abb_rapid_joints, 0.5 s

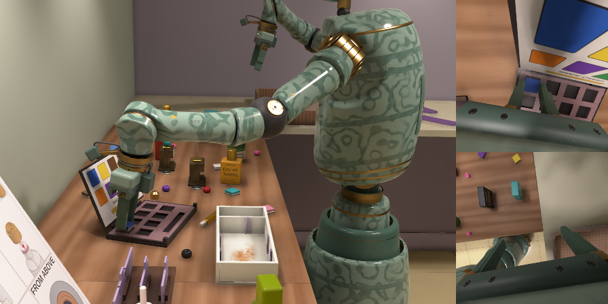R joints 84 68 -46 133 141 -131 90, 409 -281 239, 25 9 -97, 34 -94 0, 110. L joints 53 58 -4 41 83 -107 -4, 478 696 35, 18 0 -98, 0 -100 0, 28. Torso joints 256. Base. Camera 20 1671 499, 23 -93 -28, -97 -25 2
T_ROB_R: MoveAbsJ [83.5,68.0,-45.5,133.2,141.2,-130.8,89.9], vmax, fine, tool0;
T_ROB_R: g_MoveTo 110.0;
T_ROB_L: MoveAbsJ [53.4,57.6,-4.0,41.1,83.2,-107.3,-3.6], vmax, fine, tool0;
T_ROB_L: g_MoveTo 28.0;
Set_torso [256.4];
Set_base [0.0,0.0,0.0];

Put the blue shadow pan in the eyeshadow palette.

T_ROB_L: MoveAbsJ [53.1,57.2,-4.1,40.5,82.6,-106.0,-4.5], vmax, fine, tool0;
T_ROB_L: g_MoveTo 23.3;
Set_base [0.1,-0.2,0.0];
